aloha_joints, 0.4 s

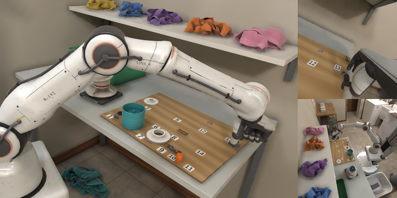R joints 29 41 71 29 53 -71, 774 -246 35, 4 17 -98, 99 10 6, 7, tips 25 46 154, 25 87 157, 9 62 105, -14 58 93, -31 56 84. Torso joints 373. Base. Camera 19 -666 572, 54 71 -44, 82 -57 8
[0.515, 0.724, 1.239, 0.503, 0.923, -1.246, 0.05, 0.025, 0.046, 0.154, 0.025, 0.087, 0.157, 0.009, 0.062, 0.105, -0.014, 0.058, 0.093, -0.031, 0.056, 0.084, 0.373, 0.000, 0.000, 0.000]

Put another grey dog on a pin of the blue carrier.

[0.512, 0.721, 1.241, 0.502, 0.921, -1.243, 0.05, 0.025, 0.046, 0.154, 0.024, 0.088, 0.156, 0.009, 0.063, 0.105, -0.014, 0.058, 0.093, -0.030, 0.056, 0.084, 0.373, 0.000, 0.000, 0.000]
